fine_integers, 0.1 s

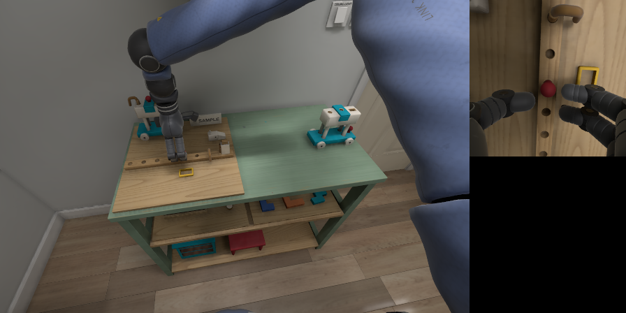R 660 185 62, -1 0 -100, -99 -15 1, 30, tips 0 -27 159, 15 26 160, -15 26 160. Camera 136 -3 589, 68 -1 -73, -2 -100 0
66006,18502,6204,23740,-20487,-53,3033,0,-2719,15862,1517,2573,15972,-1517,2555,16019

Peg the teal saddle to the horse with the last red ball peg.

66068,18465,4811,23750,-20504,-33,3023,0,-2750,15846,1517,2604,15986,-1517,2593,15958
